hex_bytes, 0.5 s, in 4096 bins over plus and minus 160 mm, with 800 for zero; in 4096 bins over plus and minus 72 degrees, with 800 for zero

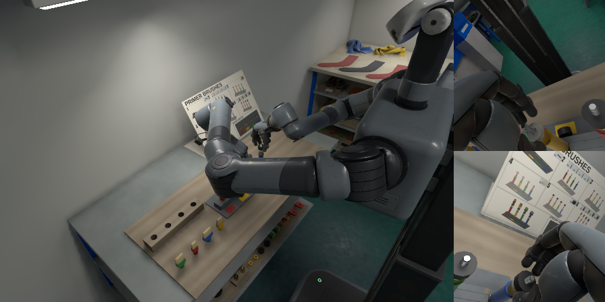R 98 717 920, -1 100 1, -48 -1 88, 33, tips 17 23 123, 26 72 125, 6 71 124, -13 40 62. L -7 726 801, 0 100 0, -92 0 38, 33, tips 17 -22 123, 26 -72 125, 6 -71 124, -13 -40 63. Camera 875, -4 63 78, 100 6 0

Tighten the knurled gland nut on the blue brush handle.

80E8058098087FA4AAA798008008008008008008008008008037FF8238037FF8058027FD53CA5B800800800800800800800800800802800811
